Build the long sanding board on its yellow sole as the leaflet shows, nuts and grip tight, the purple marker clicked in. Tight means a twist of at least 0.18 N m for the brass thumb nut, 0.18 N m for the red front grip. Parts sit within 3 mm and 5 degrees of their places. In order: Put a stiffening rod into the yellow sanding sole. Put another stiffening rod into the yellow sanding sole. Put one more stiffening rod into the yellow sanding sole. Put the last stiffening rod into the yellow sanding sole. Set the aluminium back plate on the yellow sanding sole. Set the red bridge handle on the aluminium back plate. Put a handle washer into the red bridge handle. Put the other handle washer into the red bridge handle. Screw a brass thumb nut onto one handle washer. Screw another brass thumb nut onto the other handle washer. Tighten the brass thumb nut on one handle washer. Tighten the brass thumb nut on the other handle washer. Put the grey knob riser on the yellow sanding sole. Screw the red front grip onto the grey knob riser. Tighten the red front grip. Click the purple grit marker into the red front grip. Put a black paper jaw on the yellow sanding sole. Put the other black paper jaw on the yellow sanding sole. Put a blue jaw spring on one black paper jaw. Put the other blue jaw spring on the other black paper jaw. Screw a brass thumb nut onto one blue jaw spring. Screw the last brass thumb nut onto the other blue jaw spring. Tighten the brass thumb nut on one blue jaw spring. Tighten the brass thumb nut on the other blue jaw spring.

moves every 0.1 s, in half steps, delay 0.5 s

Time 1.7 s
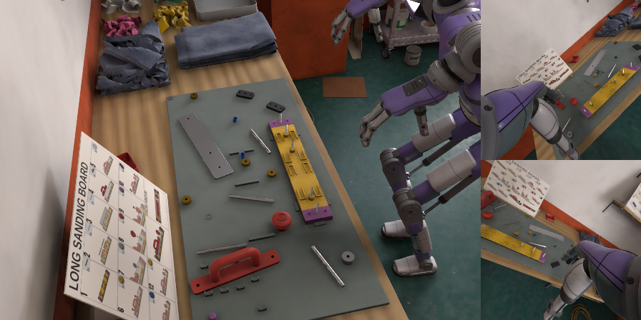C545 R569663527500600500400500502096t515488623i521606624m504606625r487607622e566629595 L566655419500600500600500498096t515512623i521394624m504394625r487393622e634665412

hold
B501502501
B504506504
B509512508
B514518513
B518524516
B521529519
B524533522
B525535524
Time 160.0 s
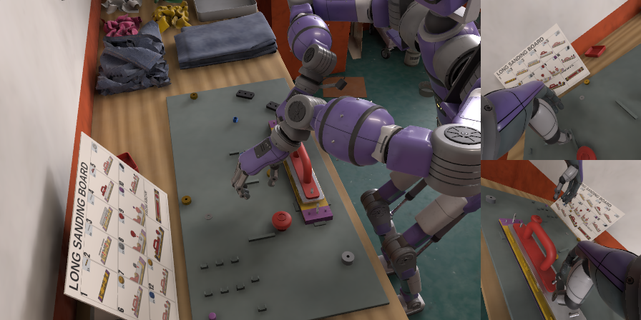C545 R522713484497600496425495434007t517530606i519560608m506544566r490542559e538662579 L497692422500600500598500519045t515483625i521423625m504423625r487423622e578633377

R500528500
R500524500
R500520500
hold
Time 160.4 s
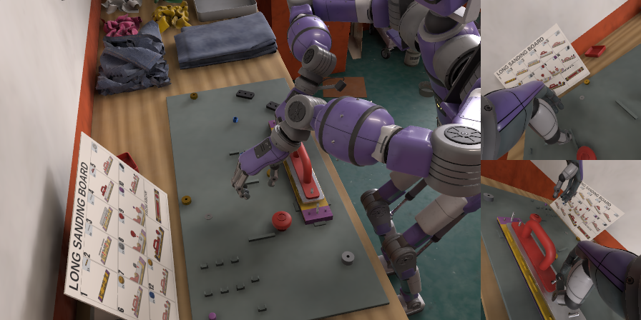C545 R521714484496600497424495435007t517530606i518560608m506544567r490541560e538662578 L497692422500600500598500519045t515483625i521423625m504423625r487423622e578633377

hold
hold
Lt500501500i500498500
Lt500507501i499491502m500509497r500506498
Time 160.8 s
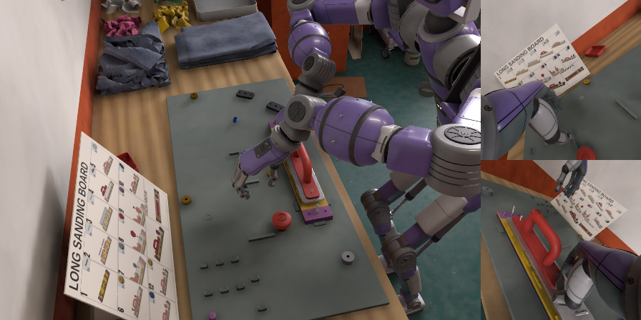C545 R521719484496600497424495436007t517530606i518560608m506544567r490541560e538666578 L497692422500600500598500519045t515483625i521423625m504423625r487423622e578633377

Lt500517501i497482501m501525480r501523487
Lt500524499i495479499m502532460r502534467
Lt500522497i495481496m502522459r502530453
Li497488497m501508471r502516462
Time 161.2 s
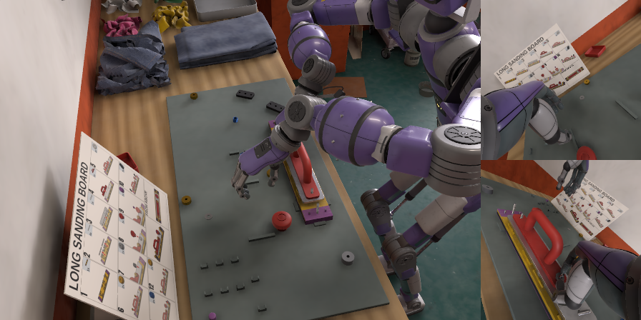C545 R521720484496600497424495435007t517530606i518560608m506544567r490541560e538666578 L497692422500600500598500519045t515483625i521423625m504423625r487423622e578633377

Lr501504480
Lm500501494r501501493
Lr500499495
hold
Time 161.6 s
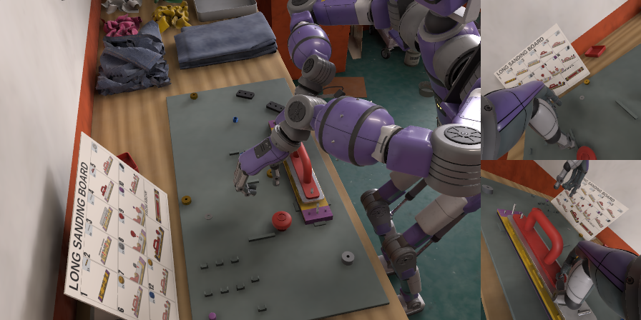C545 R521720484496600497424495435007t517530606i518560608m506544567r490541560e538666578 L497692422500600500598500519056t515499626i518406627m505448606r488445608e578633377

hold
Ri501498499 L485502504500502500500t500492502i500503501
Ri500499500 L468504507500506500500t500486502i500508502
Rt500499500i500501500 L445510514501516503500t501484500i500511502
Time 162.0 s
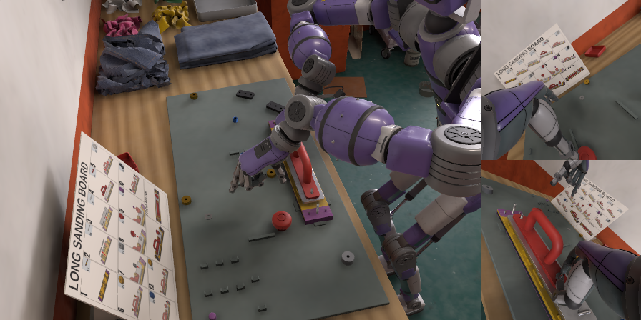C545 R521720484496600497424495436007t517530606i518560608m506544567r490541560e538666578 L497692422500600500598500519072t515512623i515394623m506456577r490461570e578633377

Rt500498500 L428518518501524503500t500488496i500512501
Rt500497501i500502500 L418530520500534504500t500490490i500512495
R500498500t500497500i499506500m500500502r500500502 L416540521500540504500t501489484i500510491e454528538
R500482500t500499500m500499504r500499504 L422554517499542506500t501491486i501511484e456538539
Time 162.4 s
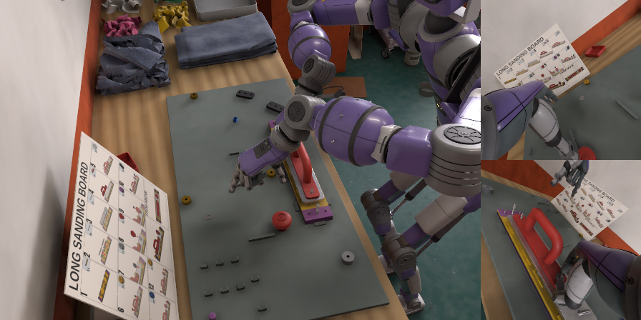C545 R521720484496600497424495436007t517530606i518560608m506544567r490541560e538666578 L496692423500600500598500519070t515511623i515394624m506457575r490460566e577634378

R497460501m500499504e495472502 L427566515501542507500t501489491i501510486e455552541
R485434509500508500500m500500504r500499503e493456506 L444576512502534505500t500490496i501510491
R468416518501516498500m500500503r500500502 L458580510500524504500t500496499i501509497
R446416532502526496500 L478574505498514504500t500498500i500503500
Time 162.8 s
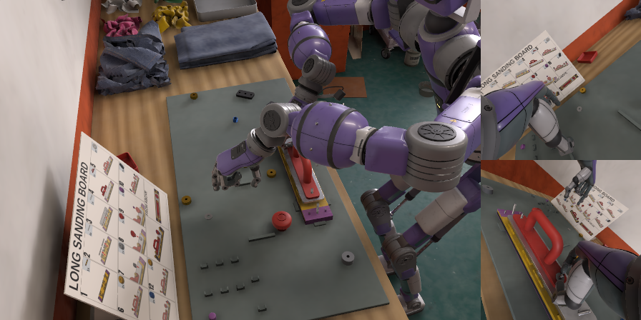C545 R521720484496600497424495436009t517528606i518561608m506544567r490541560e538666578 L482696426499600500600501502044t515493621i515410625m506457575r490460566e568637383

R425428543502536496500 L490558502i500504500
R413444551502540496500m500500501r500500501 L498532499501502503500t500499500i500502500
R405454553502540496500 Lt500499500
R404468555502536496500e501476503 Lt500499499i500502499m500500499
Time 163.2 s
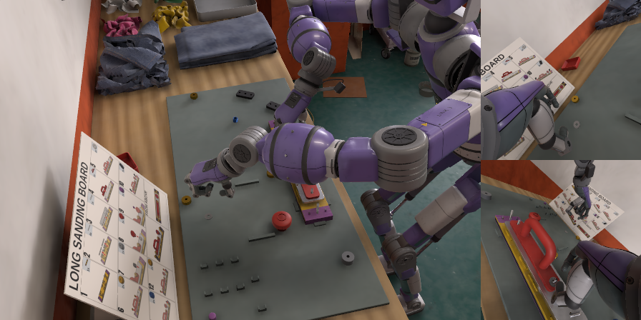C545 R520713485496600497422495437013t517527606i517566608m506543572r490540564e538661578 L467708429497600502596504474024t516480607i516424608m506457575r490460566e559647392

R404476555501532498500 Lt501496499i501505498m500500497r500500498
R417486548503524499500 Lt500499500i500501500m501500500r500500499
R440494536502514501500 Li500499500m500500501
R465498519 Lr500500501
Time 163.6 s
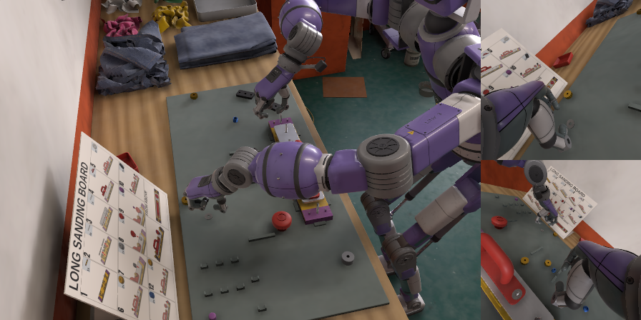C545 R505697493498600498410497457013t517527606i517567608m506543574r490540566e538653580 L464721430495600502594505467019t516478607i517430608m506457575r490460566e556655396

R488500508 Li500498500
hold
R502500501500500500500 Lt501500500
hold
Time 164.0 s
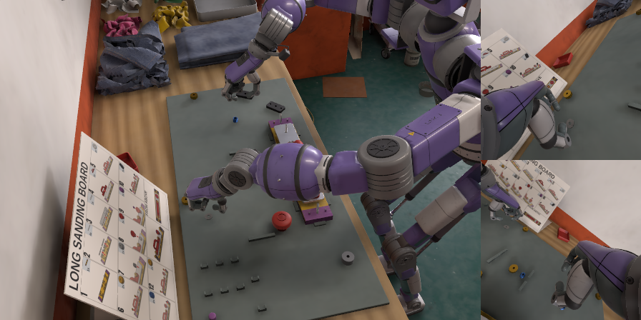C545 R486692504500600499402500478013t517527606i517567608m506543574r490540566e538649580 L464721430495600502594506467015t517475606i517433607m506457573r490460565e557655396

R500500500
L499502502
L497518501
L497534501
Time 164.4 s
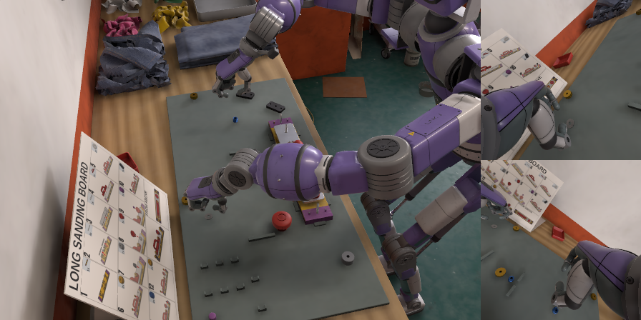C545 R482691507500600500402500481013t517527606i517567608m506543574r490540566e538650580 L464721430495600502594506467017t516476606i517430607m506457575r490460566e557655396

L499540502
L500536500
L500528500
L498518499
L499508502
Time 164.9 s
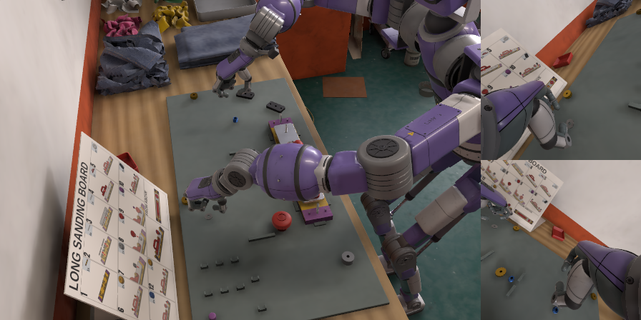C545 R482691507500600500402500481013t517527606i517567608m506543574r490540566e538650581 L464722430495600502594506467017t517476606i517430607m506457575r490460566e556656397

L500504500
hold
hold
Lt500497500i500502500
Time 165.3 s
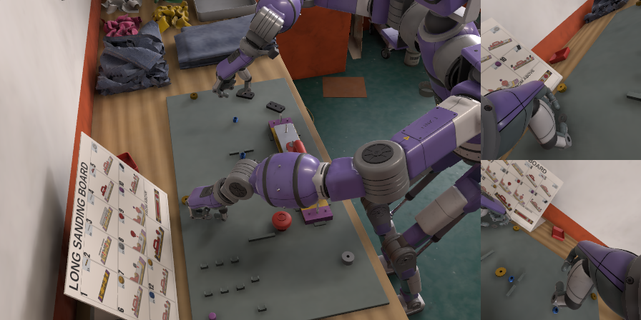C545 R482691507500600500402500481013t517527606i517567608m506543574r490540566e538650581 L464729430495600502594505467017t517476606i517430607m506457575r490460566e556661398

Lt500495500i500504500
Li500504500
Li500504500
Li500505500
Lt500499500
Lt500498500i500505500
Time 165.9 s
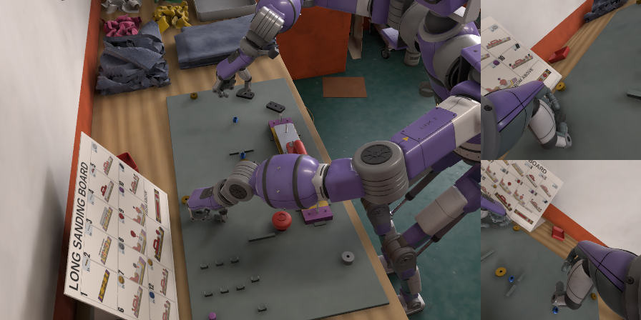C545 R482691507500600500402500481013t517527606i517567608m506543574r490540566e538650581 L463730430495600502594506467017t517476606i517430607m506457575r490460566e556661399

Lt500497500i500505500
Lt500497500
Lt500497500i501505500
Lt500499499i500502499m500500499
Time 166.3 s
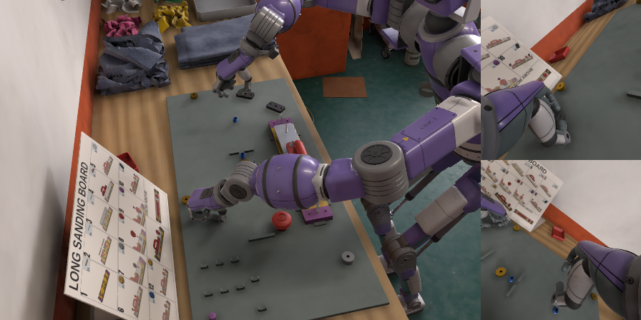C545 R482691507500600500402500481013t517527606i517567608m506543574r490540566e538650581 L463730430495600502594506467010t517471606i518435608m506457574r490460566e556661399

Lt501497498i501504497m500500497r500500497
hold
Lt500495498i501506497m500500497r500500497
Li501506498m500500497r500500497
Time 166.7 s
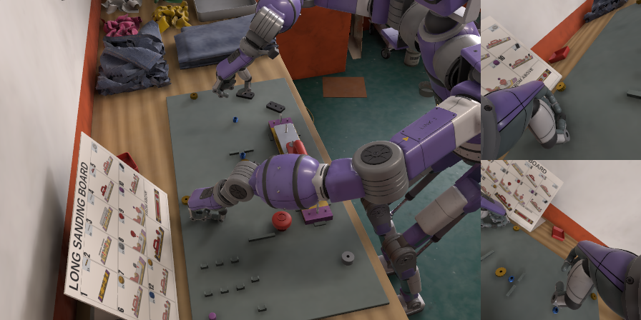C545 R482691507500600500402500481013t517527606i517567608m506543574r490540566e538650581 L463730430495600502594506467006t517469607i518439608m506457574r490460566e556661399

hold
Lm500500497r500500497
hold
Lm500500497r500499497
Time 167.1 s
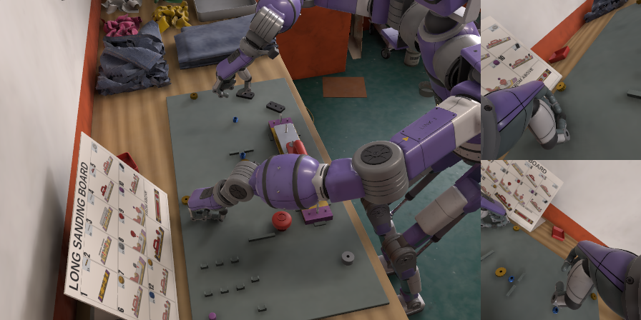C545 R482691507500600500402500481013t517527606i517567608m506543574r490540566e538650581 L463730430495600502594506467005t518469607i518439608m506457572r490460564e556661399

hold
hold
Lm500499498r500499499
hold
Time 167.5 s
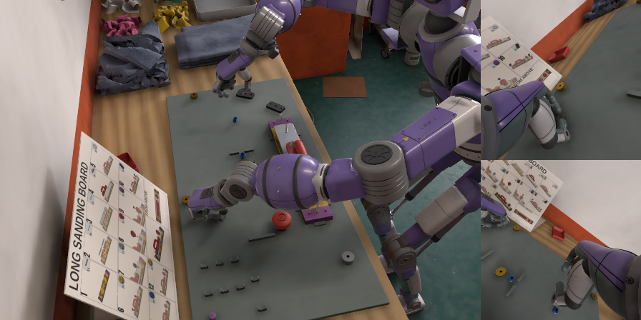C545 R482691507500600500402500481013t517527606i517567608m506543574r490540566e538650581 L463730430495600502594506467005t518469607i518439609m506457568r490460560e556661399

hold
L500500500
L500496500
L500490500e498486499
L500478500
L499470502
L500464500
L500460500
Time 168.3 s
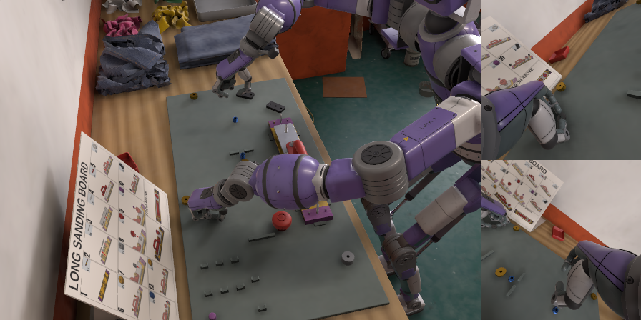C545 R482691507500600500402500481013t517527606i517567608m506543574r490540566e538650581 L463730430495600502594506467006t518469607i518439609m506456564r490458557e556661399

L501472498
hold
hold
hold
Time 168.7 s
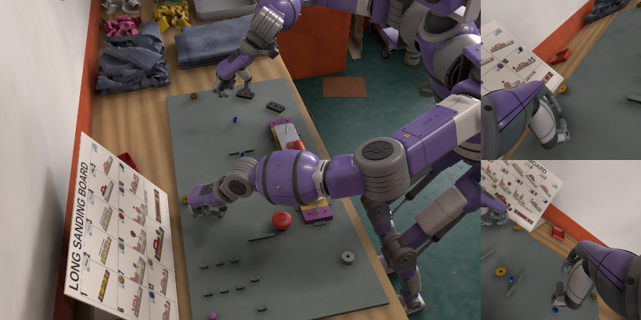C545 R482691507500600500402500481013t517527606i517567608m506543574r490540566e538649581 L463727430495600502594506467006t518469607i518439609m506456564r490458557e556658398

L521498503
L546496506
L574488507
L592482511e552464438
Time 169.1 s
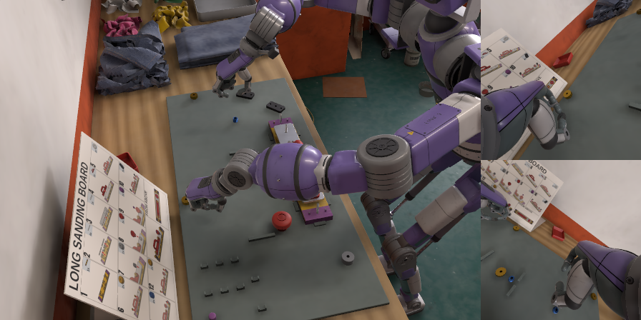C545 R482691507500600500402500481013t517527606i517567608m506543574r490540566e538649580 L464721430495600502594506467006t518469607i518439609m506456564r490458557e556655396

L600474513
L604472512
L607468511
L605468511e562482456
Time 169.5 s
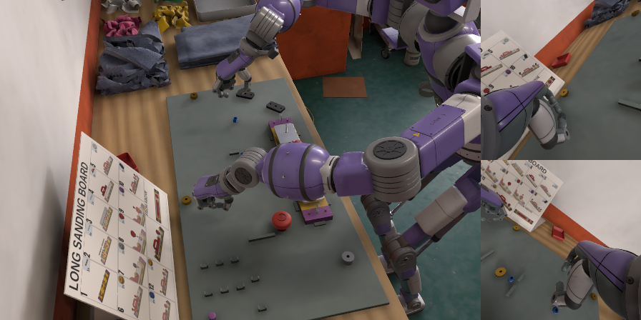C545 R482691507500600500402500481013t517527606i517567608m506543574r490540566e538649581 L470720431495600502594506467006t518469607i518439609m506456564r490458557e559654393

L604468512
L604470512
L604476512
L602482512
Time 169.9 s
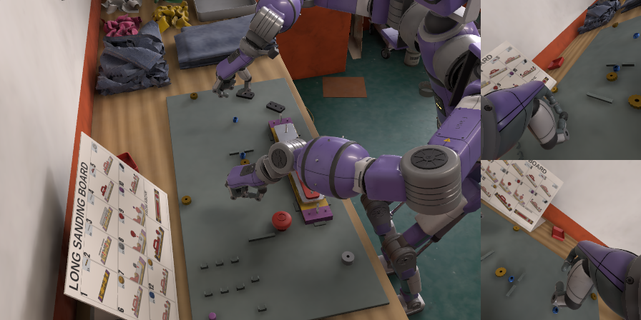C545 R482691507500600500402500481013t517527606i517567608m506543574r490540566e538650581 L491715434494600502594506468005t517468607i518440608m506456564r490458557e571648380

L586500509e546504481
L567518507e532504488
L538530504e512510497
L513530501e499512502
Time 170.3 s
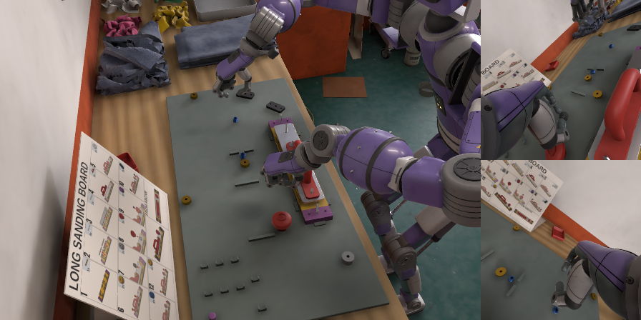C545 R482692507500600500402500481013t517527606i517567608m506543574r490540566e538649581 L513708436494600502594506468005t517468607i518440608m506456564r490458557e584646371

L502520501e497510501
L500508500
hold
hold
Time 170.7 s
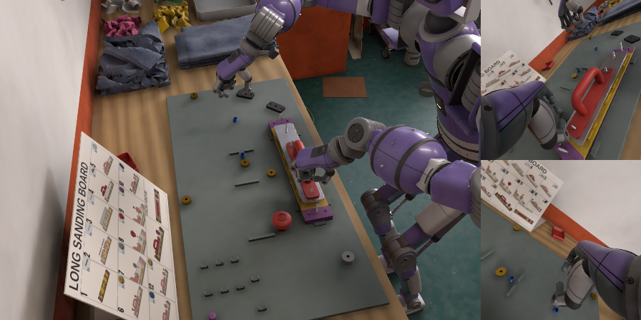C545 R482691507500600500402500481013t517527606i517567608m506543574r490540566e538650581 L529709438494600502594506468005t517468607i518440608m506456564r490458557e595647367

L498502495496500505500
L497506492491500511500
L498512495
L499518497
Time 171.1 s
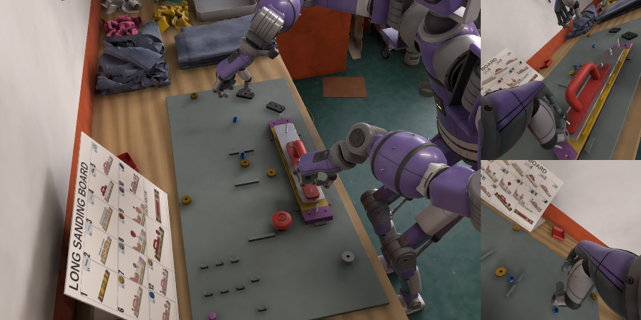C545 R482691507500600500402500481013t517527606i517567608m506543574r490540566e538650581 L530712438495600502594506467005t517468607i518440608m506456564r490458557e595648367

L500524500
L500528500
L500524500
L500516500
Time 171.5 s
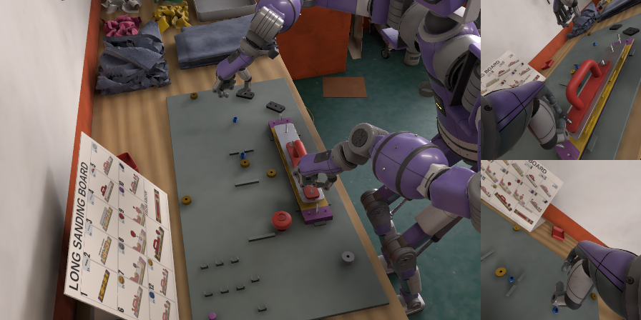C545 R482691507500600500402500481013t517527606i517567608m506543574r490540566e538650581 L530713437490599498594509467005t517468607i518440608m506456564r490458557e595649367

hold
hold
hold
R496500518 Lt500498499i500503498
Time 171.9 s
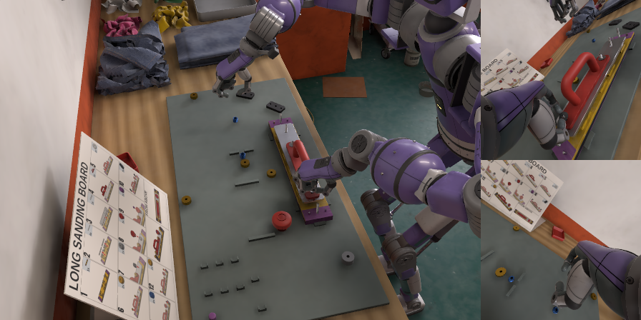C545 R482691507500600500402500481013t517527606i517567608m506543574r490540566e538650581 L529718437490599498594509467005t517468607i518440608m506456564r490458557e595652367

R492500541 Lt501500500i500501500
R486500569 Lt500501500i500499500
R482500587 Lt500502500i500498500
R483500585e543494546 Lt500503500i500497500
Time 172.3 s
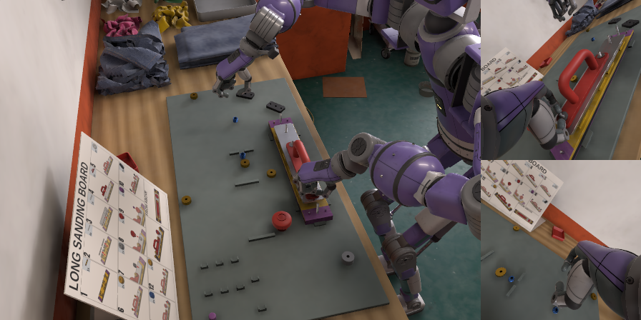C545 R482691507500600500402500481013t517527606i517567608m506543574r490540566e538650581 L529720437490599498594509467005t517468607i518440608m506456564r490458557e594653367

R488500569 L500498500t499505500i499493500m500501504r500501503
R493500539 L500482500t500503500m500500506r500501505
L497462501500498500500m500501507r500502506
L491438509502484501500i500499499m500500506r500501505
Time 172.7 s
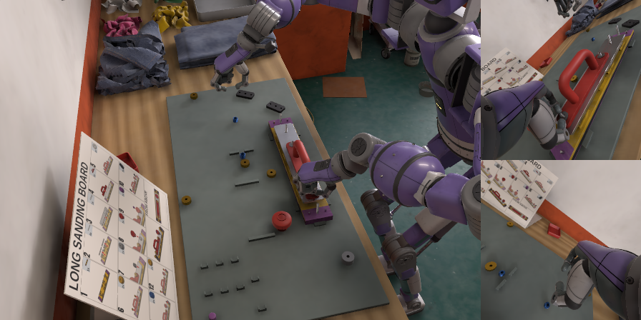C545 R480691517500600500402500481013t517527606i517567608m506543574r490540566e542650585 L529720437490599498594509467005t518469607i518440608m506456564r490458557e594653367

L484426521502468501500r500500504e455468517
L472428533503448499500e414464540
L463442542504432500500m500500501e386472562
L458460549504420500500e368480587
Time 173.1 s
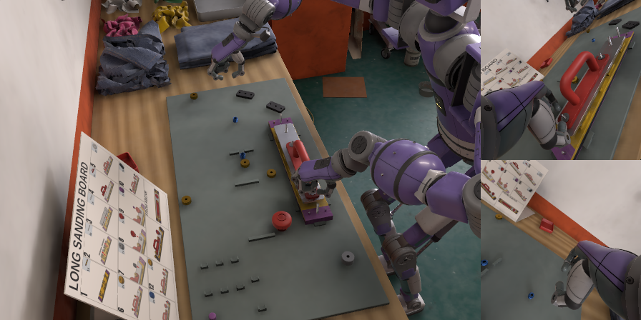C545 R477692529500600500402500481013t517527606i517567608m506543574r490540566e549649593 L529717437490599498594509467013t517473607i517433608m506456569r490459561e595652367

L457476551505418498500e373492605
L456490553506416496500e385500617
L456500553504416495500e403480625
R500500500 L457516551504418495500e423464625
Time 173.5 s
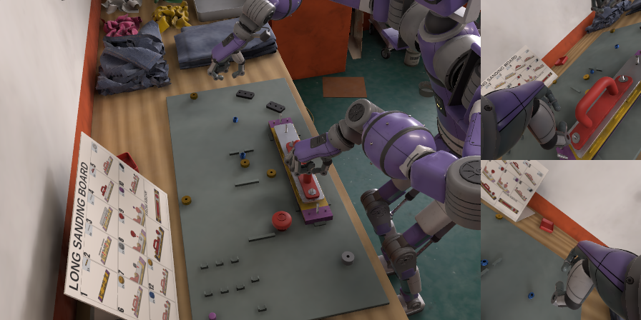C545 R478691529500600500402500481013t517527606i517567608m506543574r490540566e549650593 L525703442490599497599509495013t517473607i517433608m506457573r490459566e586646371

L458528549504420495500e441454625
L462550544504426495500e454484615
L466560535503438497500
L479566521503462497500
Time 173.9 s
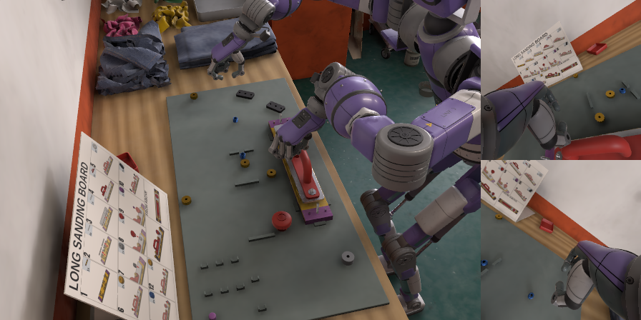C545 R477692529500600500402500481013t517527606i517567608m506543574r490540566e549650593 L516699452494600498585506552013t517473607i517433608m506457574r490459566e560644391

L491556509503484499500
L499532502
L500512500
hold
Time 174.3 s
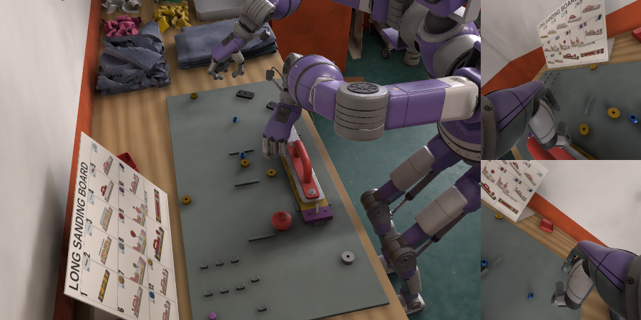C545 R477691529500600500402500481013t517527606i517567608m506543574r490540566e549650593 L508706462499600499544502590013t517473607i517433608m506457574r490459566e547638416

hold
hold
Lt500502504i500496506m500500505
Lt500512513i498485515m499495523
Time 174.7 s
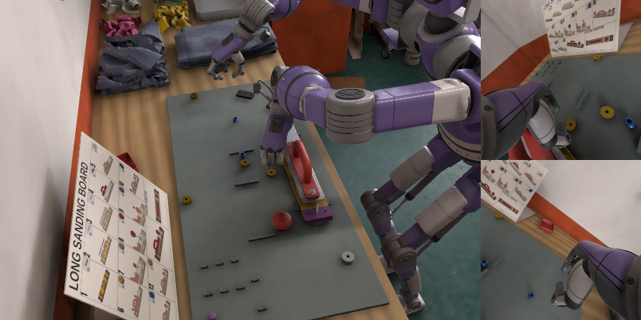C545 R477691529500600500402500481013t517527606i517567608m506543574r490540566e549650593 L506716464500600500533500594013t517473607i517433608m506457574r490459566e544646423

Lt499527517i502471517m499472544
Lt499533512i505469510m500448544
Lt499526505i506481503m500447528
Lt499514500i505493500m501463509
Lt499506499i503496499m501481501
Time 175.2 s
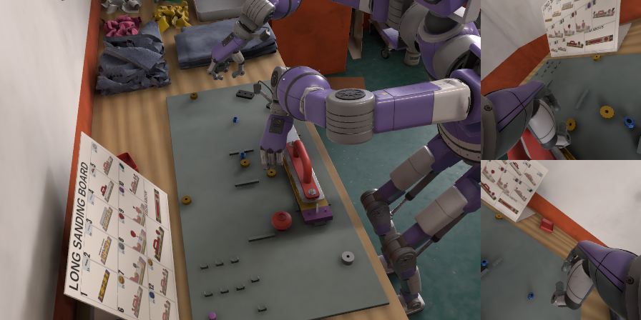C545 R477691529500600500402500481013t517527606i517567608m506543574r490540566e549650593 L506716464500600500533500594015t517474609i517431611m506457577r490459566e544646423

hold
hold
L499506502t499498500i500502500m500502499
L499512502t499492501i500508500m500508499
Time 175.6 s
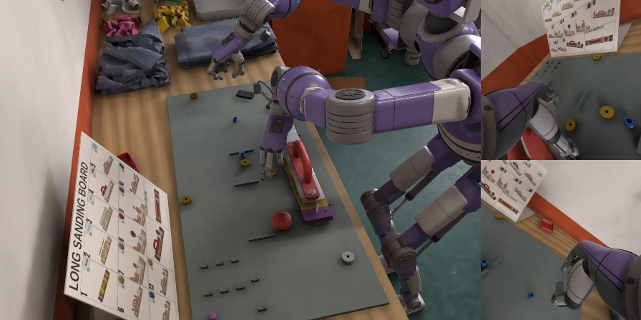C545 R477691529500600500402500481013t517527606i517567608m506543574r490540566e549650593 L506716464500600500533500594092t516509624i521397625m505406626r490459566e544646423

L499516502t500488501i500511500m500511500
L500514500t500486501m500512500
L500516500t500487500i500509499m500513500
L500516500t500488500i500512500m500512500
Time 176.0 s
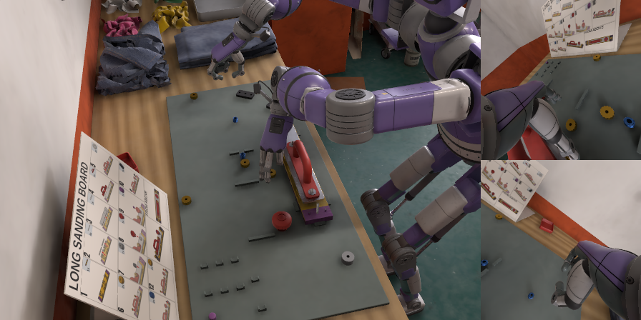C545 R477691529500600500402500481013t517527606i517567608m506543574r490540566e549650593 L506716464500600500533500594096t516512623i524396625m506394626r490459566e544646423

L500516500t500487500i500512500m500512500
L500514500t500488500i500512500m500512500
L500514500t499500500i500501500m500501500
L500514500t500496500i500502500m500502500r500500499e498502508
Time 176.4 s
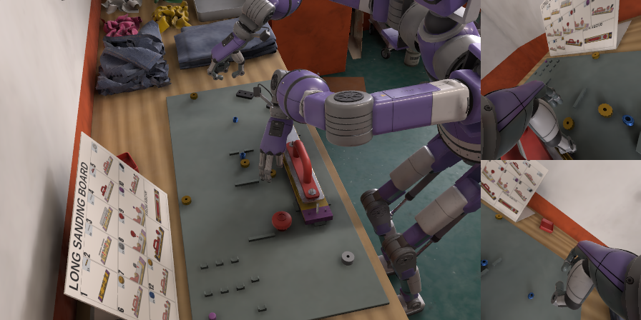C545 R477691529500600500402500481013t517527606i517567608m506543574r490540566e549650593 L506719464500600500533500594076t515498625i523408625m506407625r490459566e544648424

L500514500t500501500i500502500m500502500r500501500
L500514500t500496500i500505500m500505500
Lt500496500i500504500m500505500r500500501
Li500501500m500501500
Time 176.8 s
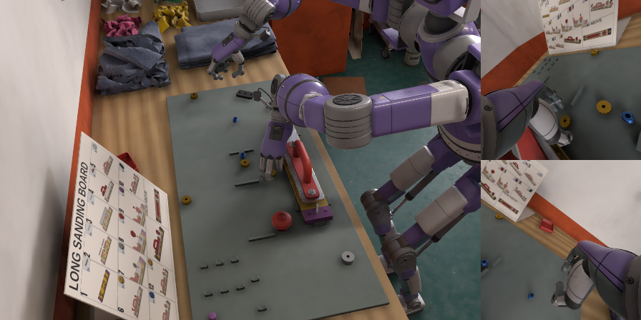C545 R477691529500600500402500481013t517527606i517567608m506543574r490540566e549650593 L506722464500600500533500594046t515484625i523422625m506422625r490459566e544650424

Lt501492499i500503500m500503499r500499498
Lt500499500i500501500m500501500r500500499
Lt500496499i500503499m500503499
Lt500498500i500504500m500504500r500501501
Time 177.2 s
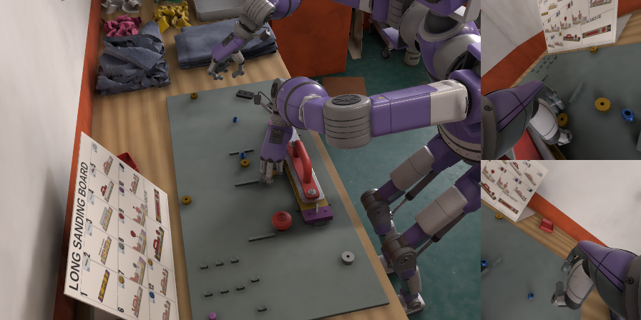C545 R477691529500600500402500481013t517527606i517567608m506543574r490540566e549649593 L506725464500600500533500594043t515483625i523425625m506424625r490460566e544651425

Lt500496500i500504500r500500501
Lm500504501
Lt500497500i500504500m500504500
Lt500497500i500504500m500504500
Lt500496500i500504500m500505500
